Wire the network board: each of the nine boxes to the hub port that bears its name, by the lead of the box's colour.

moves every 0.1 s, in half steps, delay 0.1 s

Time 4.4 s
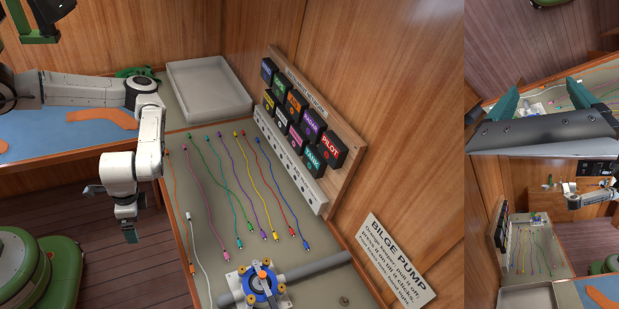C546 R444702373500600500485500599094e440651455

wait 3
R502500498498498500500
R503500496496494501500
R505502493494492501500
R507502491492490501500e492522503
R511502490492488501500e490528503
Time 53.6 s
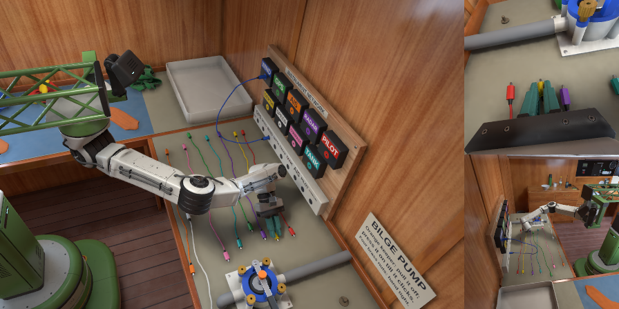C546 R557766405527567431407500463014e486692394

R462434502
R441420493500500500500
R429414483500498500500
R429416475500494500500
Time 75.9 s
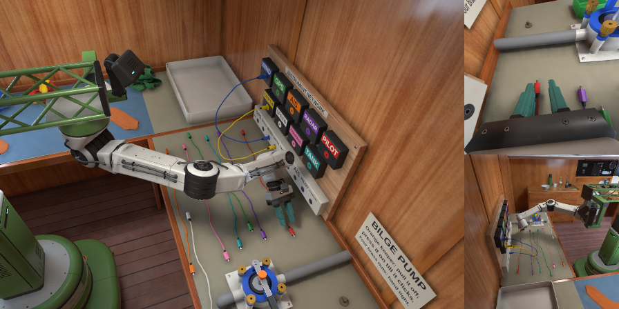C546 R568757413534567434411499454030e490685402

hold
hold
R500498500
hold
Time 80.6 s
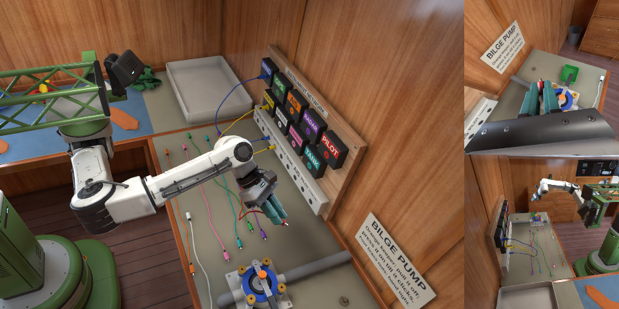C546 R545685370562567459445500416014e437654353

R514510554500460498500
R513540577500460498500
R512560590500464500500
R511570596500466502500
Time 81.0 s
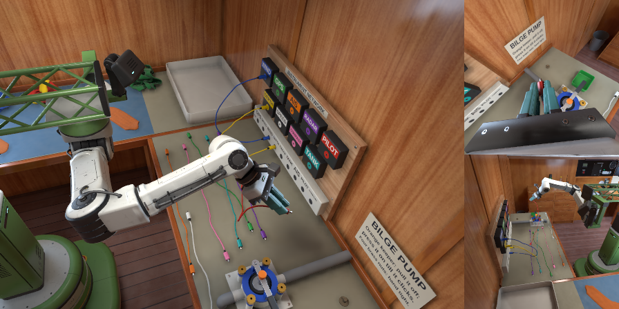C546 R548686379571566478471500404014e435659351

R509574596500468500500
R509574596500468500500
R507572597500468500500
R507574597500468500500
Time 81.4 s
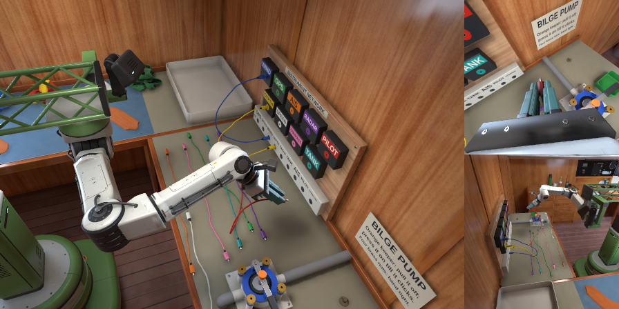C546 R550701399574567495494500400014e442668351

R507574595500468500500
R509574594500468500500
R511572594500468500500
R516574591502470500500
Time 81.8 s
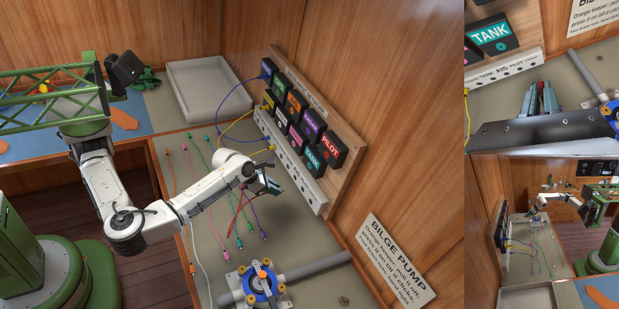C546 R552717420573567512518499402014e450679354

R533576577502478500500
R553576562500486500500
R570574548500492500500
R578568536
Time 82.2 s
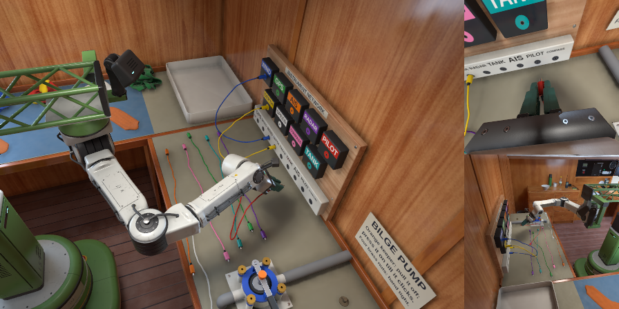C546 R559733436570567525534500406014e461690361

R576558526e551530554
R564544521
R541524511
R519510504
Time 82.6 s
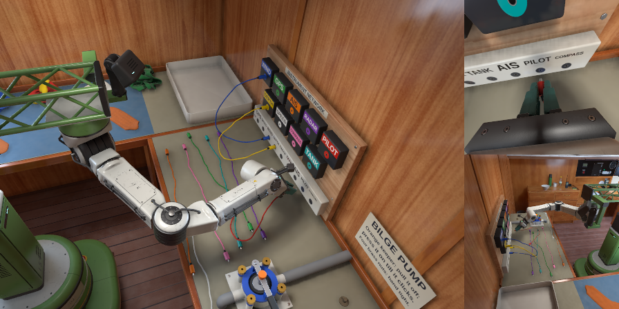C546 R574745443569567526536500407014e472697373

R506500501
hold
hold
hold
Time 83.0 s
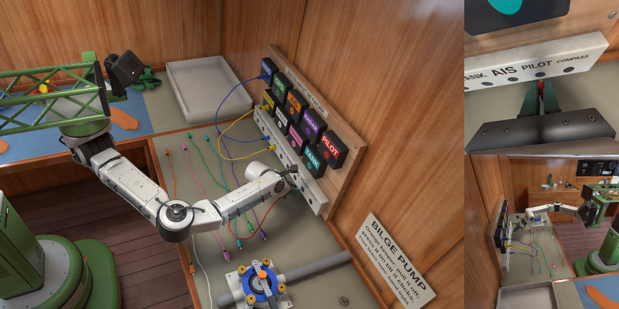C546 R576747444570567526535500406014e473699375

hold
hold
R500500500
R504500501
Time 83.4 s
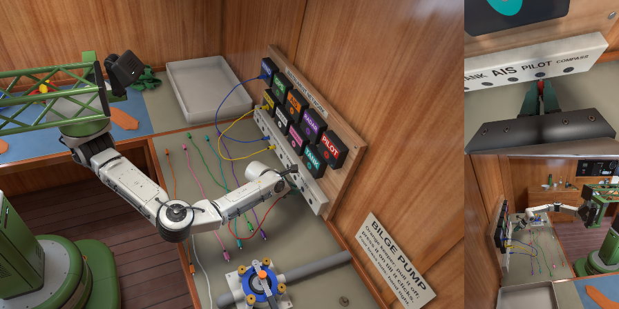C546 R576747444570567526535500406014e473698375

R509500502
R511500504
R511500504
R511500504
